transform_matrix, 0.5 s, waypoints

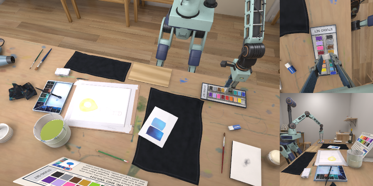R 486 301 75, -1 0 -100, -99 -15 1, 29. Base. Camera 1176 5 936, -52 -16 -84, -26 97 -2
matrix: 0.152 -0.988 -0.008 0.486 -0.988 -0.152 -0.004 0.301 0.003 0.009 -1.000 0.075; gripper: 0.029
base: 0.000 0.000 0.000

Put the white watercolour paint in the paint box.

matrix: 0.009 -1.000 -0.004 0.510 -1.000 -0.009 -0.001 0.400 0.001 0.004 -1.000 0.061; gripper: 0.019
